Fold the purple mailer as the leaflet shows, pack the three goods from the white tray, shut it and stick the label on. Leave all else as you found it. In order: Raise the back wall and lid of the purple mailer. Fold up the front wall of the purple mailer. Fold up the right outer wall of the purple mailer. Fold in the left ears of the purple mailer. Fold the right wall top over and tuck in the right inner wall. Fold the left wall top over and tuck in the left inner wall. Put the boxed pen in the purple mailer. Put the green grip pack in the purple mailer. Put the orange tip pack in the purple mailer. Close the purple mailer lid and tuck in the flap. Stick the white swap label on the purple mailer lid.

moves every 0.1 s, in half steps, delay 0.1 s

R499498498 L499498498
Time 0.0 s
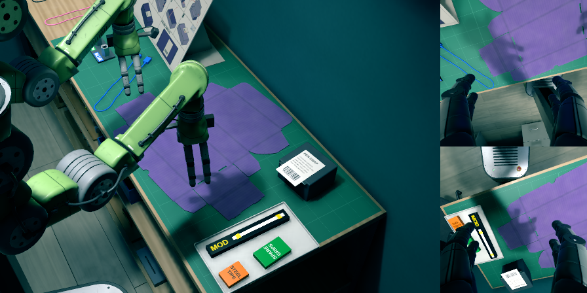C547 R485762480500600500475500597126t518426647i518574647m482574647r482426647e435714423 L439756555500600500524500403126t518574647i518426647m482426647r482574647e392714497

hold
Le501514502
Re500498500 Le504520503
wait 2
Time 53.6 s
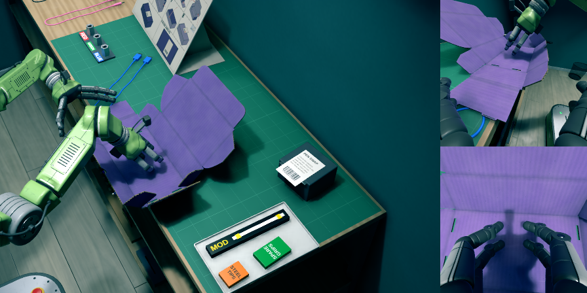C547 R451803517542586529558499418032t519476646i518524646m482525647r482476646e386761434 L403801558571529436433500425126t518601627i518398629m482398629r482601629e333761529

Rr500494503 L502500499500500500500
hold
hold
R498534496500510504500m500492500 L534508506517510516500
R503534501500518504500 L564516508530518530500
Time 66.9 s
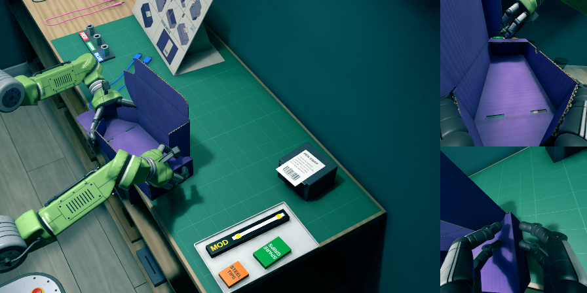C547 R472788494538568563551541424017t518479644i518512643m482512643r482478645e383760416 L430800541552530420416500446126t518593634i518412637m482415639r482590636e353755534

R501506493520494526500t500507498i500490496m500478489r500525489 L499500498i500505503r500494503
R498506496512496514500t500489506i500523510m500515506r500480509 Lr500493504
Rt500488505i500525509m500516505r500478508 Lm500501501
Rt500489504r500477508 Lt499498502
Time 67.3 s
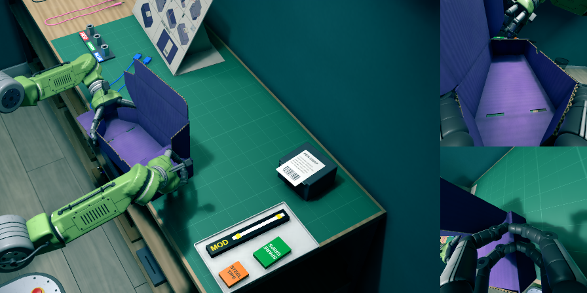C547 R472788493525564573545559433000t518487643i518501639m482510643r482498639e387759416 L430800541553529420416500445126t518591635i518416639m482421642r482589636e353755534

Rr500475507 Lr500494504
Ri500504501m500503501r500484504 Lm500502501
Rr500494501
Rr500502500 Lt500499500r500495502
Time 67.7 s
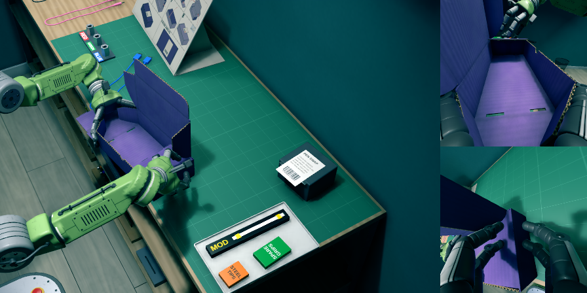C547 R472789493524564573545559433031t518476647i518523646m482524646r482471647e387759416 L431800541553529420417500445126t518590636i518416639m482421642r482588637e352755534

Rr500505499 Lt500501500i500501501m500499500r500497501
R502492495 Li501500500m500498499r500499500
R503488492
R503488492 Lt500499500m500501500r500499500
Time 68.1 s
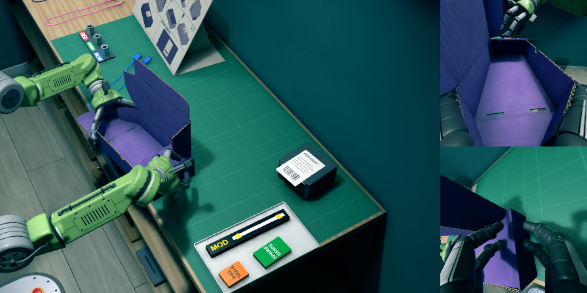C547 R472788493524564573545559433031t518476647i518524647m482524647r482475647e387759416 L431800541553529420417500445126t518592635i518415639m482420642r482588637e352755534

R500492496 Li500501500r500501500
R497494499504498500500 Lt500500499i500500499m500500499r500501500
R495498503510496502500 Lt500502498i500498499m500498499r500502499
R493500504512494501500 Lt500503497i500497498m500497498r500503498
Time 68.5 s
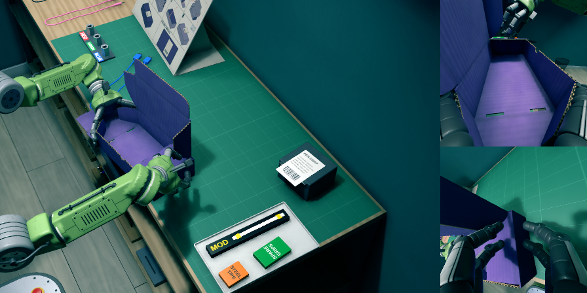C547 R472786493524563574545561435031t518476647i518524647m482524647r482476647e387759415 L431800541553530420417500445126t518592634i518415638m482420641r482590636e352755534

R494500505512494501500 Lt500504497i500495498m500495497r500504498
R492500506512494501500 Lt500504497m500495497r500503498
R494500505512494501500 Li500498499
R496498502 Lm500499499
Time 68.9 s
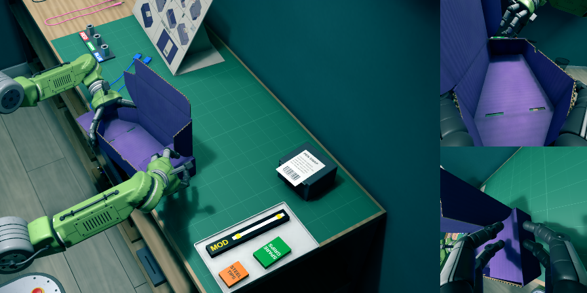C547 R471786494520557579547565441031t518476647i518524647m482524647r482476647e387760415 L431800541553530420417500445126t518596631i518410636m482416639r482593634e352755534

hold
Lm500501500
Lt500499500
R498500501501500497500 Lm500500501
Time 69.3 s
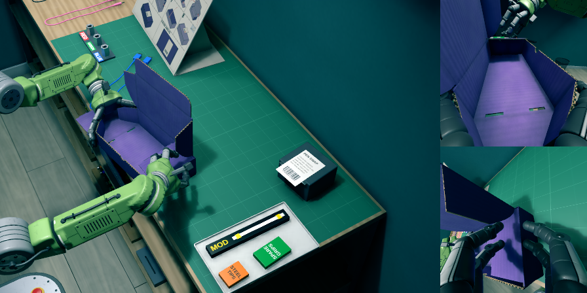C547 R471786494519555581548567443032t518476647i518524647m482525647r482476647e387760415 L431800541553529420417500445126t518597629i518410636m482416638r482594634e352755534

R500500504496502488500 L500498500t500498501
R503502510491504478500m500499499 L503498501
R504504512490504476500
R502506513491504478500 Lt500499501
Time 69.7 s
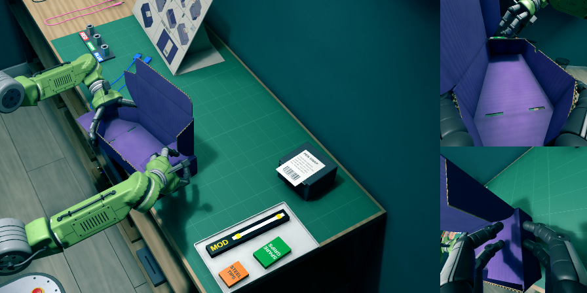C547 R472787496526556579553560440032t518476647i518524647m482524646r482476647e386761415 L431800541553529420417500445126t518596630i518410635m482415639r482594634e353755534

R496504511485504474500m500499500 L499500498
R492504511478504469500 Li500501501
R490506512470504466500
R492506515466504463500
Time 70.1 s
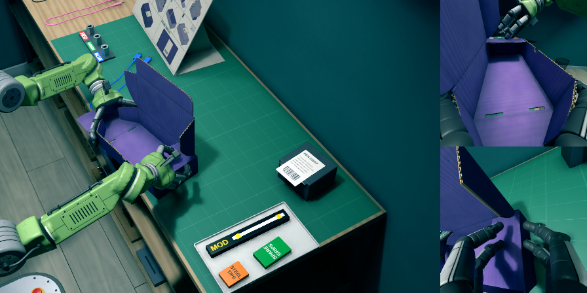C547 R472788498539559571562541433032t518476647i518524647m482524646r482476646e382762415 L431800541553529420417500445126t518595631i518409635m482415639r482594634e353755535

R495510516466502463500
R496514515468500467500m500498500
R500518513472500476500
R503522510478500482500m500497500 Li500502501
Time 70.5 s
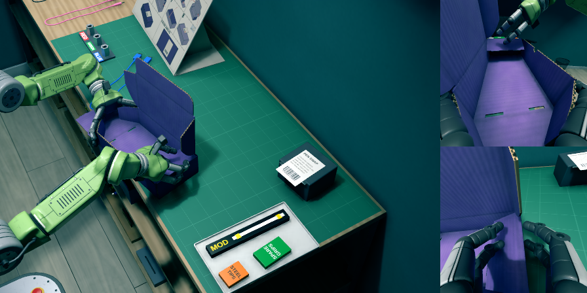C547 R471790501555562555567506426032t518476647i518524647m482526647r482475646e379762416 L431800542553529421417500445126t518595631i518409636m482415639r482594634e353755535

R504524507488500488500m500496500r500501500
R503524505492502493500
R504520503r500502500 Lt500500501
R503518501m500495499
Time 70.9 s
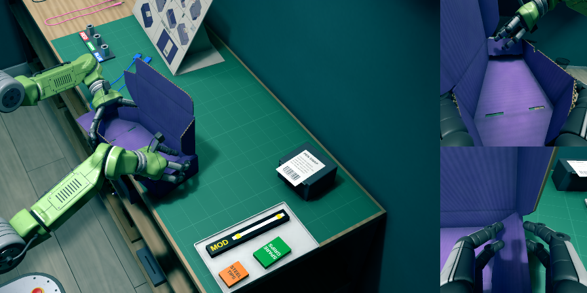C547 R472793502559563551567497426032t518476647i518524647m482526647r482475646e380763417 L431800542553529421417500444126t518595631i518410636m482415639r482594634e353755535

hold
R499510498m500495499
Rm500495499 Lt500500499
Rm500494499
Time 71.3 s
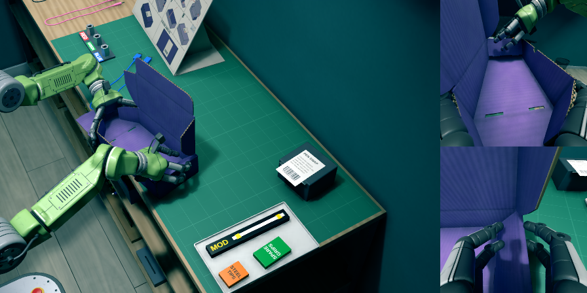C547 R473794503559562551567497426033t518476647i518525647m482525647r482476646e380763417 L431800542553529420417500445126t518596631i518410636m482415639r482594634e353755535

R499508498t500502500m500496499r500501500
R500516500497496504500t500505500i500499500m500498499r500500501
R504526503495494507500t500505500i500499500m500499500r500499500 Li500500501
R505530502495496507500t500505500i500499500r500501500
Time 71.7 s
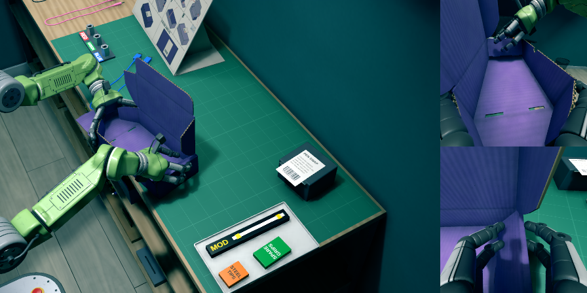C547 R473795503558563551568496427031t518479647i518526647m482526647r482475647e380763418 L431800542553529420417500445126t518596630i518410636m482415639r482594634e353755535

R506524499496498506500t500505500m500499500r500501500 Lt500500501i500501501
R507518496501500506500t500505500r500501500
R506510495504500507500t500505500
R505506493506500508500t500505500
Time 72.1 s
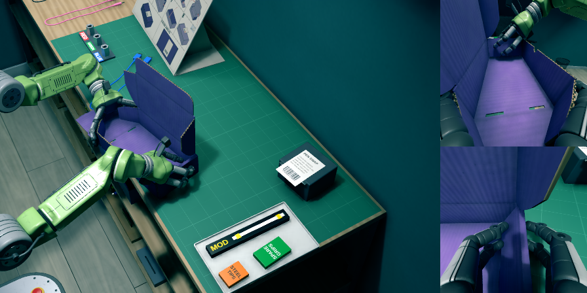C547 R474799503554567551569499428024t518486647i518526647m482525647r482474647e383763419 L431800542553529421417500444126t518596631i518410636m482415639r482594634e353755534

R506502490509500509500t500505500
R505500491512500512500t500504498i500492498m500492498r500508498 Li500501500
R505500491513500513500t500517491i500473489m500472489r500527489
R504500494512500512500t500528482i500458477m500456476r500541478
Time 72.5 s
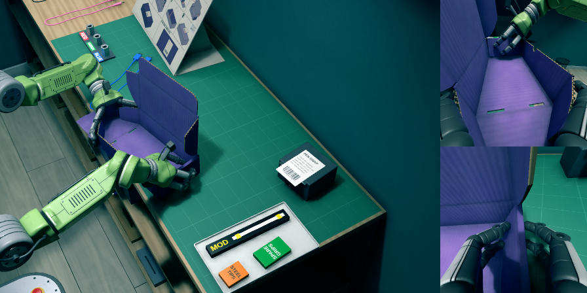C547 R475800502549567556569510428013t518490646i518519645m482521646r482483644e384763419 L431800542553529420417500445126t518596631i518411636m482415639r482594634e353755535

R503496496512500510500t500531479i500459475m500455472r500539476 Lt500499500
R501496497510500506500i500464478m500459475r500529483
Rt500530480i500467481m500461476r500520490
Ri500468481r500520489
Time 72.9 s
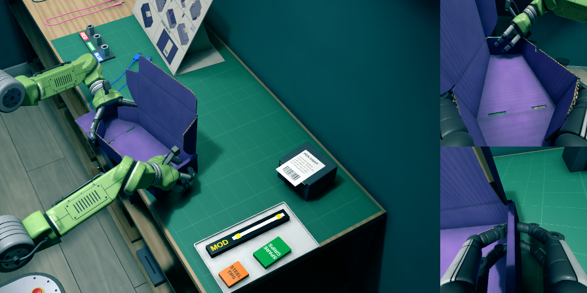C547 R476800501546566560569517429002t518493644i518511642m482516643r482496639e385763418 L431800542553529420417500445126t518596631i518410636m482415639r482594634e353755535

Rt501530480r500521488
hold
Rt501531479i500468480m500460475
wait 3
R499496498
hold
Rr500520489
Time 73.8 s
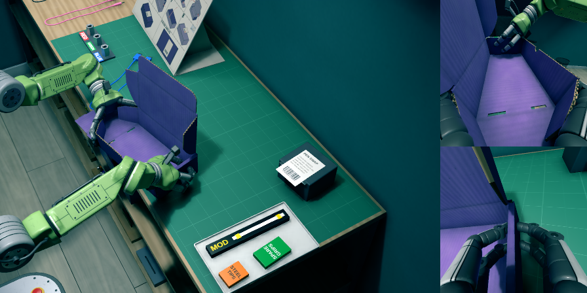C547 R476800501546566560569516429002t518493644i518511643m482516644r482496640e385763418 L431800542553529420417500445126t518596631i518410636m482415639r482594634e353755534

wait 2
R493498486502508504500 L501498493500502500500i500501501m500501500
R487498473502514504500 L501498488t501498503i500496498m500491495r500501500
R483498466503518501500 L502498486500504500500i500495497
R483498466503518501500 L501500484t501500500i500500501m500498499r500499501
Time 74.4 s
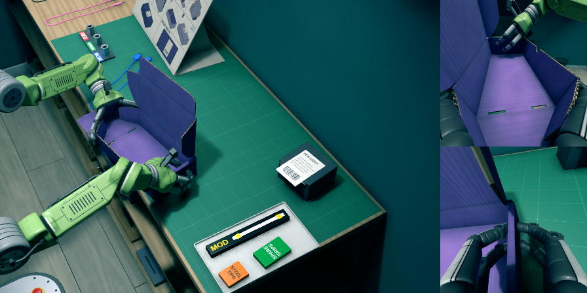C547 R474800498548566557565517426003t518493644i518511643m482516644r482496640e382763417 L431800540552530420416500446126t518596632i518408635m482411637r482594634e353755534

R483498466503516501500 L504498485500504500500t500498501i500512507m500511506r500491505
R486498467503516501500 L504500485i500513507m500511506r500491505
R488498470504516503500 L503498487500502500500t500496502m500509504r500492504
R487498473504516503500 L501500488500502500500t500495503i500503501m500505502r500494503
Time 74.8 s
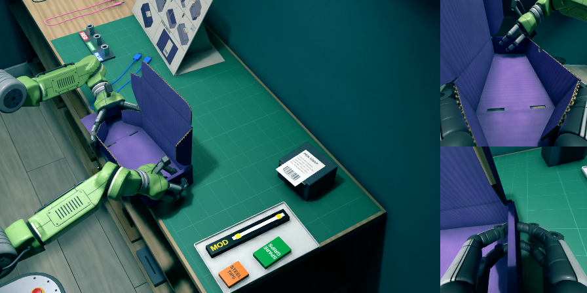C547 R472800491554566552557516420002t518493644i518511643m482516644r482496640e376763413 L432801538549530418414500448126t518595632i518415639m482418641r482589637e354754534

R489498477503514501500t500531478m500459473r500519489 L502498490500502500500m500503502
R490498480503510501500 L502500490i500501501
R493498486503508501500 L501498493500500500500i500502502r500496502
R494498492 L502498495t500497502i500503502m500502501
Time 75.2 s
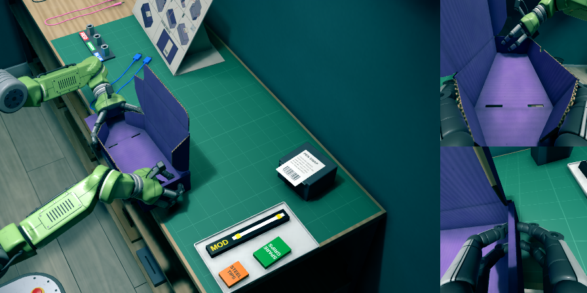C547 R470800487558565548551517416002t518493644i518511643m482516644r482497640e372763409 L432801536547530417413500450126t518592634i518415639m482421642r482586638e355754534

R496500496 Li500504503m500504502r500495503
R496500497502504504500t500532477r500518490 Lt500496503i501505503m500506503r500494504
Lt499495503i501506503m500507503r500492504
R497498499 Lt499494504i501507503m500508503r500490505
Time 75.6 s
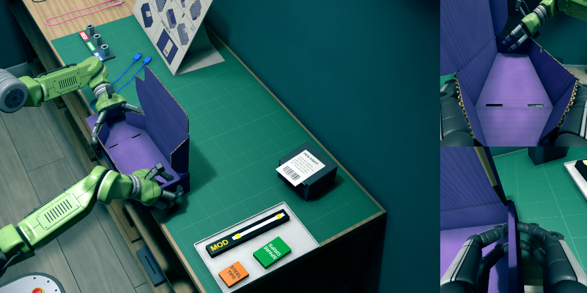C547 R469800486559566547550517415002t518493644i518511643m482516644r482497640e372763409 L433800536547530417413500450126t518591634i518416640m482423643r482586639e356754534

R499500498502500499500t501529481i500471484m500461476r500515493 L499500494t500496503i500505503m500506503r500492504
R499504498494498492500t501524486i500479490m500469483r500506498 L499500489501496497500t500499501i500501501m500502501r500498501
R500510496488496486500t501519490i500487495m500477489r500497502 L498500483501494497500t500501500i500499500m500499500r500501500
R498514496489498487500t500514493i500493498m500484493r500491504 L497498486500494500500t500500501i500499500m500497499
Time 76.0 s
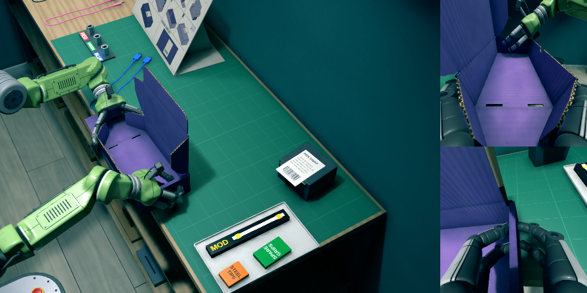C547 R470800486561564546553510416003t519493644i518513644m482515644r482495642e371764409 L432801535549529418414500449126t518592635i518416640m482422643r482587638e354755532

R498518496492500493500t500511495i500496499m500489496r500491504 Lt501496503i500505503m500503502r500494503
R499520498494500496500t500509496i500499500m500493498r500499499 Li500508504
R499524498495500498500t500507497i500500501m500496499r500501498 Lt500497501i500506502m500503501r500496502
R498528496495502498500t500506498i500501500m500497500r500500499 L502502495t500499500i500502501m500501500r500498501
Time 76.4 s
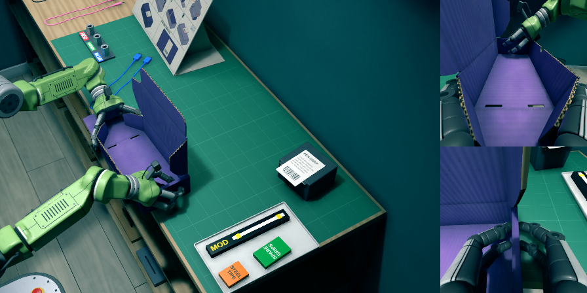C547 R470801486564564543554503416006t519493644i518515645m482515644r482490643e371764409 L432800535550529418415500448126t518590636i518418641m482421644r482585639e353756531

R500532496495502498500t500505498m500498500r500497501 Lt500501500i500499500r500499501
Rt499502500i500498499m500498500r500496502 Lt500499501i500502502m500505502r500496502
Rm500498500 Li500506503m500506503
Rm500499500r500497501 Li500504502m500503502r500497502
